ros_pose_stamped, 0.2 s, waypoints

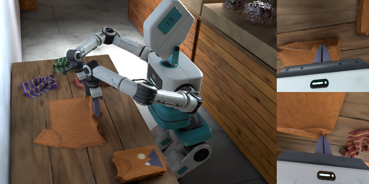R 453 -203 862, -31 1 -95, 0 -100 -1, 3. L 466 70 913, -9 1 -100, 0 100 1, 4. Base. Camera 729 1347 1864, -29 -79 -53, -95 31 6
right_pose: {position: {x: 0.4526, y: -0.2034, z: 0.8616}, orientation: {x: -0.988, y: -0.002, z: 0.155, w: 0.004}}
right_gripper: {position: 0.0032}
left_pose: {position: {x: 0.4663, y: 0.0700, z: 0.9127}, orientation: {x: -0.001, y: -0.999, z: -0.004, w: 0.044}}
left_gripper: {position: 0.0037}
base: {forward: 0.0000, left: 0.0000, turn_left: 0.000}

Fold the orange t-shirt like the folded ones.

right_pose: {position: {x: 0.4614, y: -0.2037, z: 0.8596}, orientation: {x: -0.986, y: -0.001, z: 0.165, w: 0.003}}
right_gripper: {position: 0.0001}
left_pose: {position: {x: 0.4847, y: 0.0699, z: 0.9057}, orientation: {x: -0.001, y: -0.999, z: -0.004, w: 0.045}}
left_gripper: {position: 0.0003}
